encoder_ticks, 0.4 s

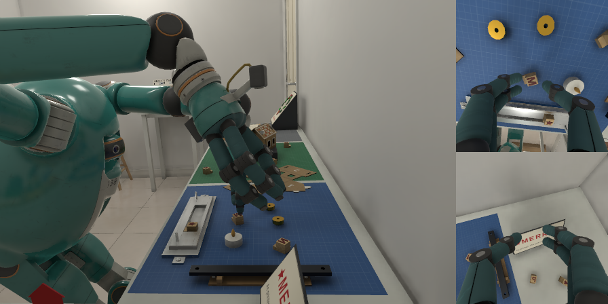R joints 94 120 -62 110 -100 70 -43, 497 -564 227, 49 -37 -79, -45 -88 13, 33, tips 0 -26 145, 12 25 147, -12 25 147. L joints 122 -6 -67 36 -97 93 -27, 488 -219 54, 0 1 -100, -7 -100 -1, 32, tips 0 25 145, 12 -24 147, -12 -24 147. Torso joints 384. Base. Camera 424 -937 379, 6 96 -26, 99 -8 -6
3118,3416,1347,3301,909,2839,1558,33,0,-26,145,12,25,147,-12,25,147,3431,1981,1281,2463,947,3104,1745,32,0,25,145,12,-24,147,-12,-24,147,384,0,0,2048

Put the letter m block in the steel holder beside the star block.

3118,3415,1347,3302,909,2839,1558,34,0,-26,145,12,25,146,-12,25,146,3415,1954,1260,2423,936,3088,1727,33,0,25,145,12,-24,147,-12,-25,147,384,0,0,2048
